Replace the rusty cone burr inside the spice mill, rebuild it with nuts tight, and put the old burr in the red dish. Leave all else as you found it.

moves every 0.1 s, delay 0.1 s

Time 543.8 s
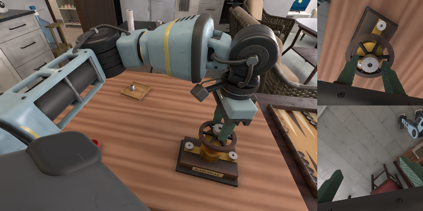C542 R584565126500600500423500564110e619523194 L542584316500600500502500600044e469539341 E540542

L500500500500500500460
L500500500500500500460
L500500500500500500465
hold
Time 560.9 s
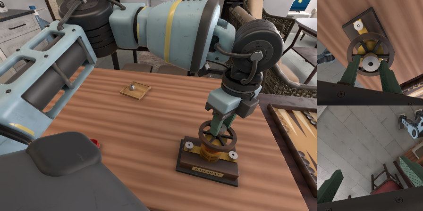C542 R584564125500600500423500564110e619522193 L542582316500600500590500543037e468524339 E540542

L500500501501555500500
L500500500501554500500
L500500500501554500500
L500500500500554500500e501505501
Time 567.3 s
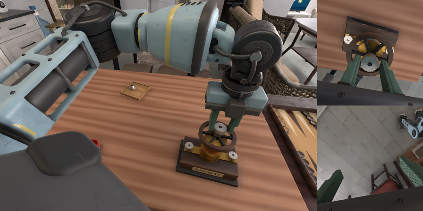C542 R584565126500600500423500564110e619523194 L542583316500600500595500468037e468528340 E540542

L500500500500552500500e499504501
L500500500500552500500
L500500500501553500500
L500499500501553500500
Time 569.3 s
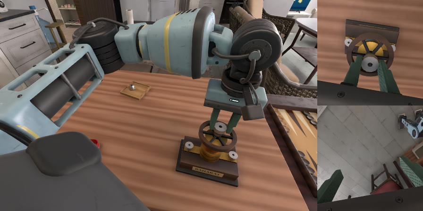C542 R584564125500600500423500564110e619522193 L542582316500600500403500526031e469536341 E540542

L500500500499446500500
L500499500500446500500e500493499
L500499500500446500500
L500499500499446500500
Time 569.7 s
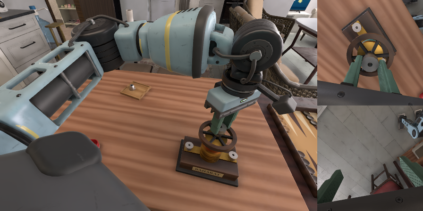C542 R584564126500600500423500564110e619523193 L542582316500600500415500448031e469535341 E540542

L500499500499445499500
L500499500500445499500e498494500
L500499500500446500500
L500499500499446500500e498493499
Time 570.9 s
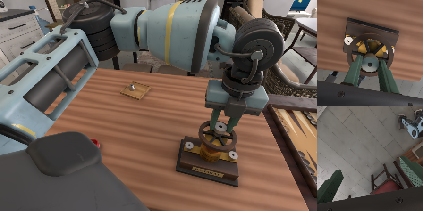C542 R584564125500600500423500564110e619522193 L542582316499600500599501484031e468527339 E540542

L500498500499468499500
hold
hold
hold
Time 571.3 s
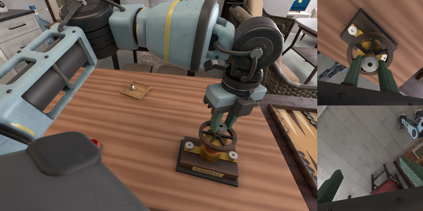C542 R584564125500600500423500564110e619522193 L542581316500600500598500522031e468526339 E540542

L500493500
L499486501
L495484507500502500500
L490489517501505500500
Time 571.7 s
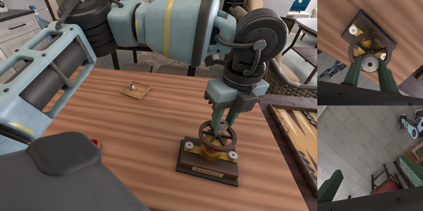C542 R584564125500600500423500564110e619522193 L542578317500600499598500522031e467524339 E540542

L484501530501509500500e479502506
L479514539500513500500e475509508
L477523542500514500500
L477527541500513500500
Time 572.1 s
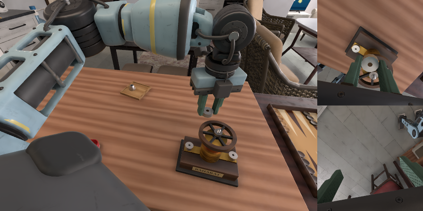C542 R584564126500600500423500564110e619522193 L534580330500600500600500506031e459525341 E540542

L479531539501512501500
L481536536501511501500
L484542530500510500500
L486546524500508500500
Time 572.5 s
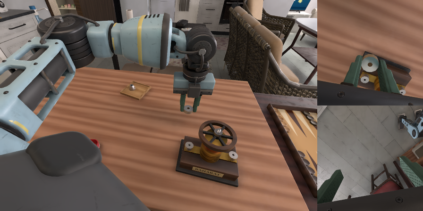C542 R584564125500600500423500564110e619522193 L526594346500600500599500489031e449534344 E540542

L490549517501505500500
L494549512501503500500e498519501
L497542506500502500500e502515500
L500532502
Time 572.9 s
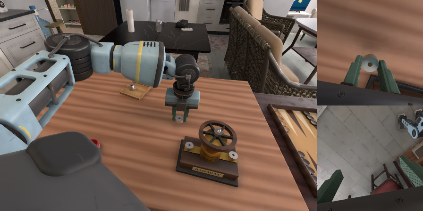C542 R584564126500600500423500564110e619522193 L522616353499600500598501481031e446544345 E540542

L501521500
L500512499
L500504500
hold
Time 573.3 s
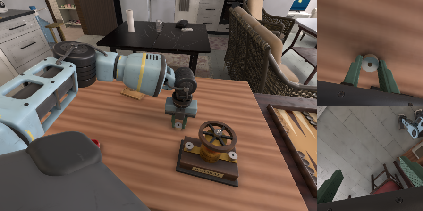C542 R584565126500600500423500564110e619523194 L522624353500600500598500481031e448549345 E540542

hold
hold
L500501500
L500503500
L500500500
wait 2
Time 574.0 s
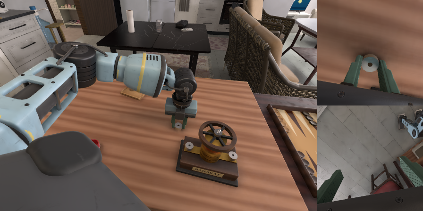C542 R584565126500600500423500564110e619523194 L522624353500600500598500481031e448549345 E540542

hold
hold
hold
L500500500500500500513
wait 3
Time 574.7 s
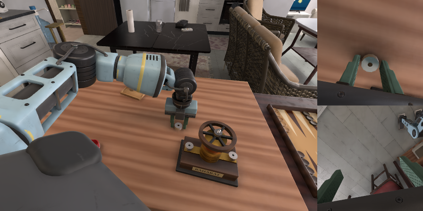C542 R584565126500600500423500564110e619523194 L522624353500600500598500481044e448549345 E540542

L500499500
L500493500
L500485500
L500471500
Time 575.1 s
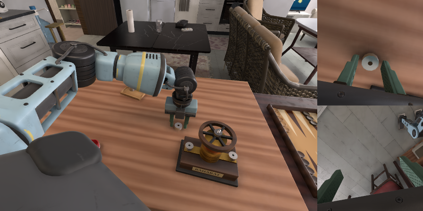C542 R584565126500600500423500564110e619523194 L522622353500600500598500481044e448549345 E540542

L500459499500501500500
L502451496500504500500
L504448492500507500500
L508450485500514500500e505477498
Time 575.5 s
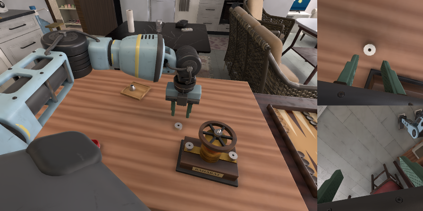C542 R584565126500600500423501564110e619523194 L523604353500600500597500477044e446542345 E540542

L512454477500521500500e510478498
L517461469500529500500e517479496
L520468463500535501490e521485496
L523476458500540501500e527488495
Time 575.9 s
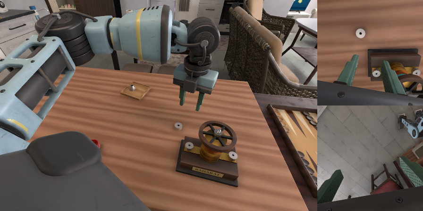C542 R584565126500600500423501564110e619523194 L528585342500600500583500444044e450533344 E540542

L524483456500543500500
L524489456500542500500
L523494459500539500500
L517501470500529500500
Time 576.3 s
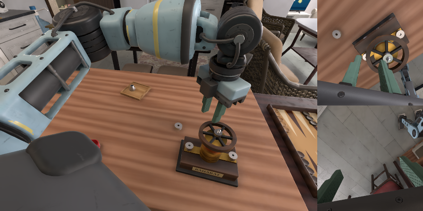C542 R584565126500600500423501564110e619523194 L538579323500600500535500406034e462529342 E540542

L509507483500517500500
L504506493499507500500
hold
L500500500
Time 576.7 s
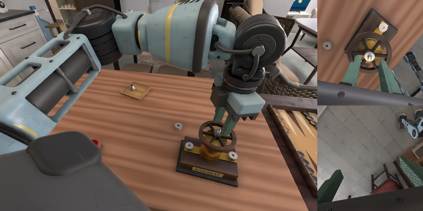C542 R584565126500600500423501564110e619523194 L542580316500600500513500401034e469530340 E540542

hold
L500501500
L500505501
L500510501
L500512501
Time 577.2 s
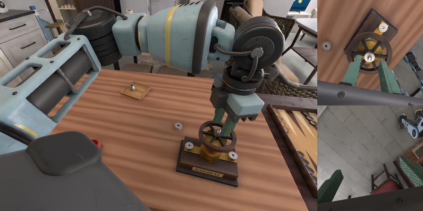C542 R584565126500600500423500564110e619523194 L542582316500600500513500401034e469531340 E540542

L500512501
L500510501501500500500
L500508500
hold
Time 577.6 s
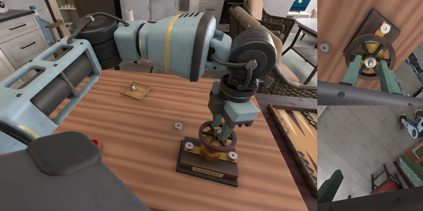C542 R584565126500600500423500564110e619523194 L542586316500600500513500401034e469533341 E540542

L500502500
L500500500500500500466
hold
L500500500
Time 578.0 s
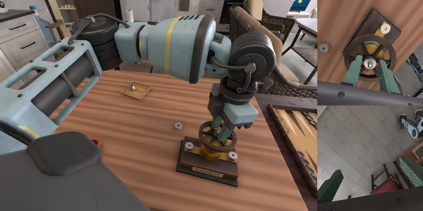C542 R584565126500600500423500564110e619523194 L542587316500600500513500401024e469534341 E540542

hold
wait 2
L500494500
L499486500
L498478501500501500500e498487498
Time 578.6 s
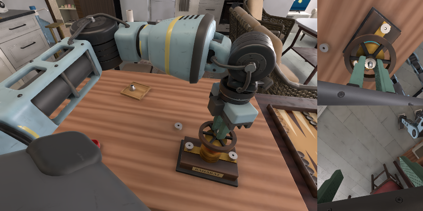C542 R584565126500600500423500564110e619523194 L542586316500600500513500401019e469533341 E540542

L495476503500502500500e494487499
L485486511500507500500e483493503
L475500518500511500500
L467511524500515500500
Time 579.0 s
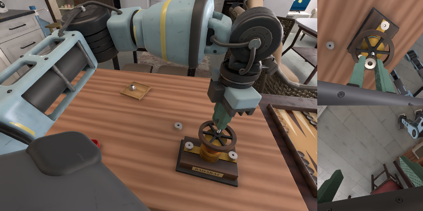C542 R584565126500600500423500564110e619523194 L539578318500600500508500400019e465528341 E540542

L464519526500517500500
L464525526500517501500
L465529525500516501500
L468533523500514500500
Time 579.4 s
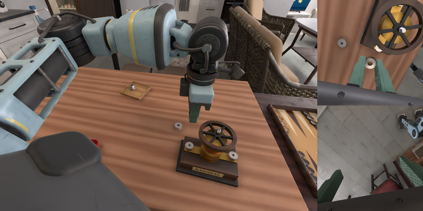C542 R584564126500600500423500564110e619522193 L524585329500600500484500401019e449534344 E540542

L472537521500513500500e468516500
L477542517501511500500
L482545513501508500500
L487547509500506500500
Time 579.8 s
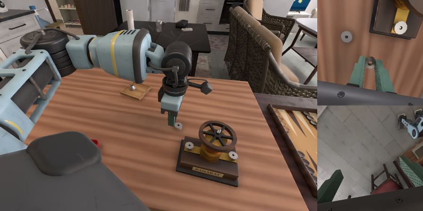C542 R584564126500600500423500564110e619522193 L512601338500600500465500406019e435542345 E540542

L492546506500504500500
L497537504
L499527502
L500518500
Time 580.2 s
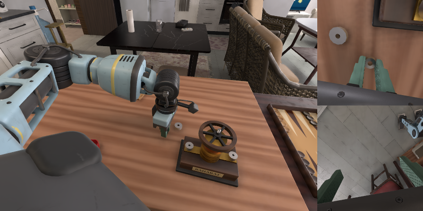C542 R584564126500600500423500564110e619523193 L508620341500600500459500409019e432551345 E540542

L500511499e503501500
L500505500
hold
hold
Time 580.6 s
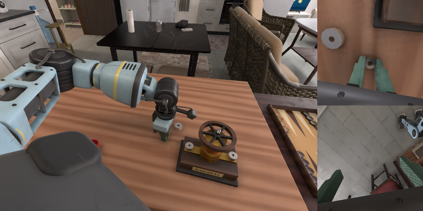C542 R584565126500600500423501564110e619523194 L508626341500600500459500409019e433553345 E540542

hold
L500500500
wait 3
L500500500500500500515
hold
hold
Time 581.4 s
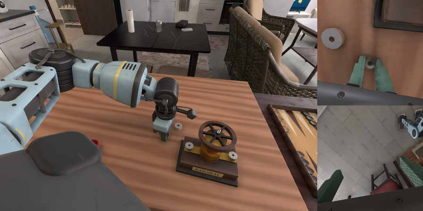C542 R584565126500600500423500564110e619523194 L508626341500600500460500409020e433552345 E540542

hold
L500498500
L500492500
L500482500
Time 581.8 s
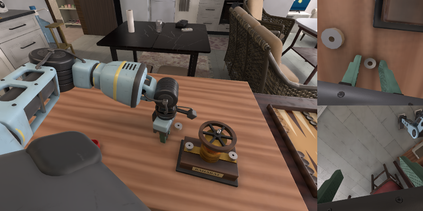C542 R584565126500600500423500564110e619523194 L508625341500600500460500409034e433552345 E540542

L501467500
L502455499500502500500
L505450496500505500500
L509450492500509501500e508478501
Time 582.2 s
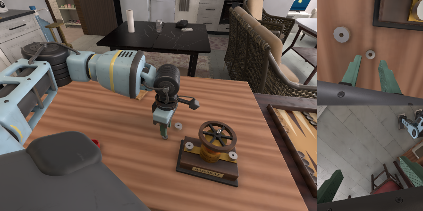C542 R584565126500600500423500564110e619523194 L508612341501600500459501409034e431548345 E540542

L516452487500515501500e518476501
L524457483500521500500
L531465478500528500500
L536473474500533501540
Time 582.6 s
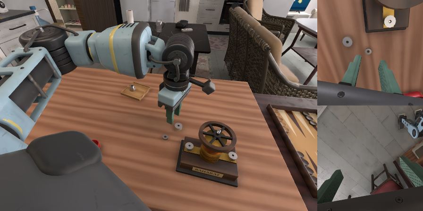C542 R585566126500600500423501564110e619523194 L515592336500600501440501420034e438539345 E540542

L540479472500536501540
L540485471500537500540
L539490472500536500540e543493493
L534496476500531500540e538495491
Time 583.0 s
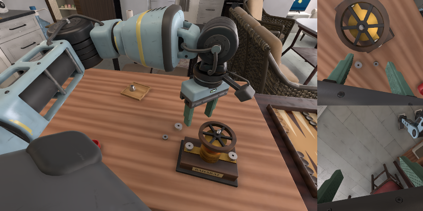C542 R584566126500600500423501564110e619523194 L531582324500600500408500461070e457535344 E540542

L522503484500521500500
L511506492500511499500
L504505498
hold
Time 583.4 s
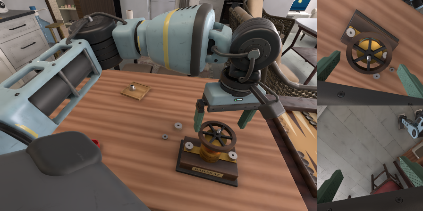C542 R584565126500600500423500564110e619523194 L542582316500600500400500494110e468534341 E540542

hold
L500508499
L500515499
L500518500
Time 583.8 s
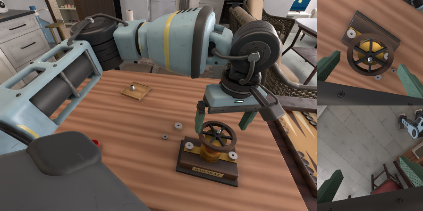C542 R584565126500600500423500564110e619523194 L542584316500600500400500494110e469535341 E540542

L500515501
L500509500
hold
hold
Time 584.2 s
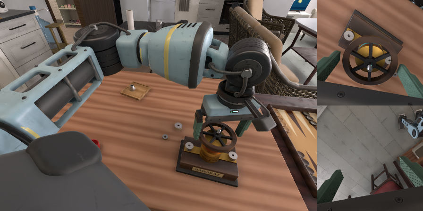C542 R584565126500600500423500564110e619523194 L542590316500600500400500494110e469538341 E540542

L500500500500500500460
L500500500500500500460
L500500500500500500460
L500500500500500500460
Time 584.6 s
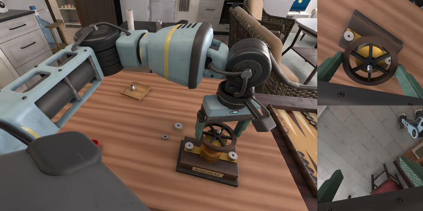C542 R584565126500600500423500564110e619523194 L542590316500600500400500494099e469538341 E540542

L500500500500500500490
L500500500500500500490
L500500500500500500490
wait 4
L500492500
L500484500
L500476500
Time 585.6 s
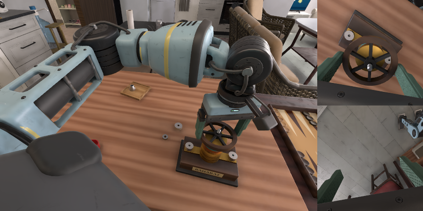C542 R584565126500600500423500564110e619523194 L542588316500600500400500494099e469537341 E540542

L500473502
L502479513500503501500
L504488526500507501500
L506498540500510500500
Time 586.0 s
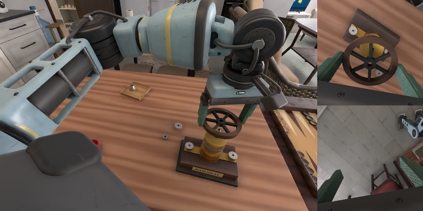C542 R584565126500600500423500564110e619523194 L543578320500600500400500497099e469533341 E540542

L508504549500512500500e498504501
L508512552500512500500e503506500
L508520549501512500500e504511500
L507532540501510500500e506517500
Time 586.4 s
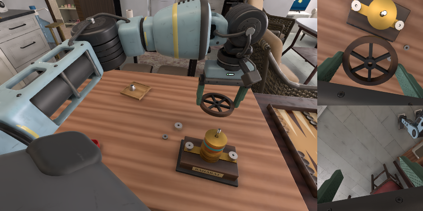C542 R584565126500600500423500564110e619523194 L546581341500600499401500514099e469534341 E540542

L505543531501507500500e505520500
L504549520501505499500
L502555511
L501556504500501500500
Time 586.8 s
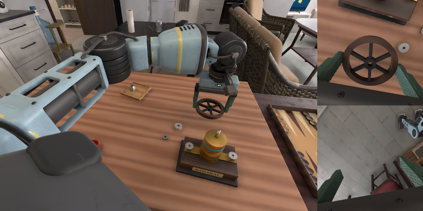C542 R584565126500600500423501564110e619523194 L548601352500600500403500525099e472543341 E540542

L501552501
L501543500
L500532500
L500521500
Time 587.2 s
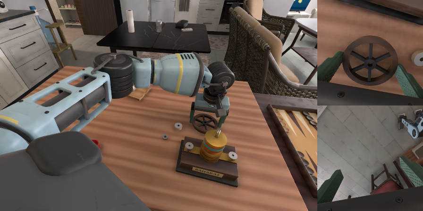C542 R584565126500600500423500564110e619523194 L549621353500600500403500525099e473554340 E540542

L500512500
L500505500
hold
hold
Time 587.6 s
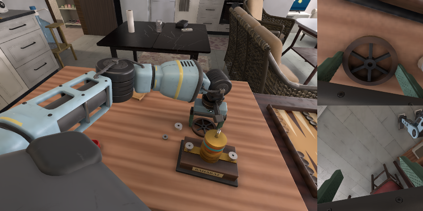C542 R584565126500600500423500564110e619523194 L549626353500600500403500525099e473557340 E540542

L500501500500500500511
hold
hold
hold
L500496500
